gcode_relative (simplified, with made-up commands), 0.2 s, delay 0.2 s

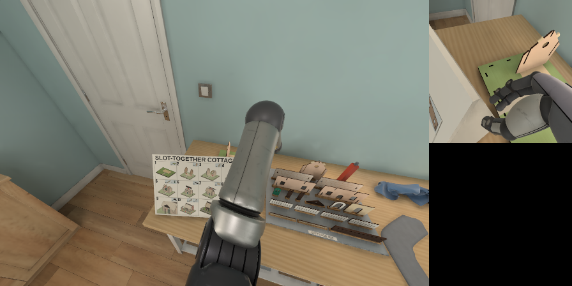R 65 -561 152, 24 56 -79, 59 -73 -34, 18, tips 13 24 105, 20 55 106, 5 54 105, -9 34 55. Base. Head -75 40. Camera 72 -85 713, 20 -74 -64, -96 -27 0

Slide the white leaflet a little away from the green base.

G91 G1 X-17.0 Y16.4 Z-7.6 A3.6 B-2.7 C-6.4 S18.5
